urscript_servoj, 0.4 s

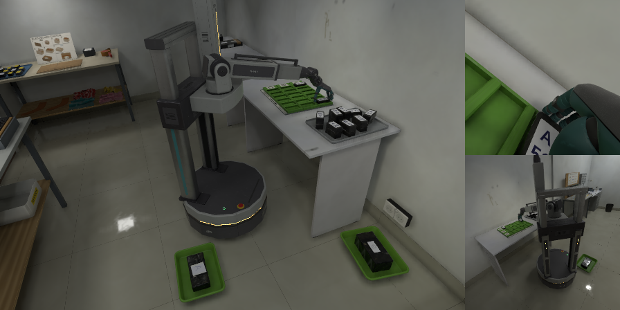R joints -40 76 140 -4 -39 6, 588 469 761, -1 0 -100, 81 59 0, 90, tips 15 -6 122, 21 100 120, 4 98 123, -13 98 119, -28 95 101. Torso joints 611. Base. Camera 701 -1399 1587, -33 75 -57, 93 35 -8
servoj([-0.7034, 1.3292, 0.140, -0.0611, -0.6889, 0.1114])
rq_move(8)
set_thumb([0.015, -0.006, 0.122])
set_index([0.021, 0.100, 0.120])
set_middle([0.004, 0.098, 0.123])
set_ring([-0.013, 0.098, 0.119])
set_little([-0.028, 0.095, 0.101])
set_torso([0.611])
set_base([0.000, 0.000, 0.0000])

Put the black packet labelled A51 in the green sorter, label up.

servoj([-0.6982, 1.3458, 0.137, -0.0546, -0.7058, 0.1018])
rq_move(0)
set_thumb([0.015, -0.009, 0.122])
set_index([0.021, 0.101, 0.120])
set_middle([0.004, 0.101, 0.123])
set_ring([-0.013, 0.099, 0.119])
set_little([-0.028, 0.094, 0.102])
